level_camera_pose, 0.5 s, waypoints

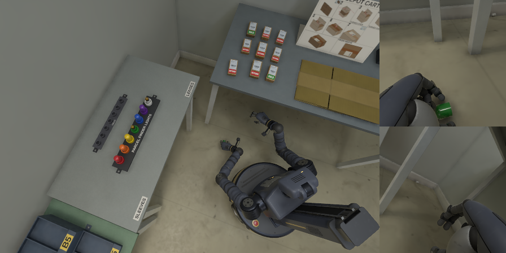R 513 1409 571, -22 93 31, -55 -38 75, 37, tips 15 21 124, 23 73 125, 7 73 125, -9 40 66, -21 39 59. L 336 1754 479, 7 84 53, 99 0 -14, 26, tips 15 -18 124, 15 -75 126, 6 -44 74, -9 -40 65, -21 -39 59. Base. Camera 1777, 0 94 34, 100 0 0
R628852393478593531445462575037t500500500i500500500m500500500r500500500l500500500 L584939370507584553599500486026t500500500i500500500m500500500r500500500l500500500 B500500500

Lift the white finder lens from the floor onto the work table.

Rt499500500l501500500 L584939369511571570599500485026r500500499
